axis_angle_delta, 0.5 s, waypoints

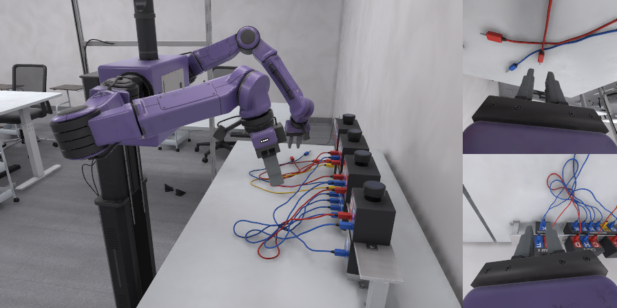R 505 -377 1113, 29 7 -95, -25 97 0, 26. L 522 348 931, -12 43 -89, -97 -23 2, 26. Base. Camera 561 -1086 1446, -20 91 -37, 98 21 -1

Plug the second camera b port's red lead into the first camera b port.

right position: 0.0 -0.1 0.0; rotation: 1.00 0.04 0.04 0.1
left position: -0.4 0.8 -5.7; rotation: 0.51 -0.02 0.86 2.9
base: 0.0 0.0 0.0
